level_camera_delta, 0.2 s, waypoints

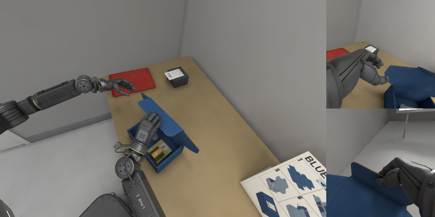R -28 475 308, 39 31 87, 19 -95 25, 0, tips 12 34 104, 17 44 106, 3 44 104, -11 43 103, -23 42 92. L -147 533 484, 81 44 -37, -42 1 -91, 31, tips 13 -18 104, 17 -62 106, 4 -61 106, -11 -62 102, -23 -64 92. Base. Camera 1571, 2 81 58, 100 -2 0

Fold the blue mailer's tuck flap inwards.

R500500500500500500501t501499500i501501500m500500500r501501500l500499499 L515502520512510502499t500500500i500500500r500500500l500500500 B500500500
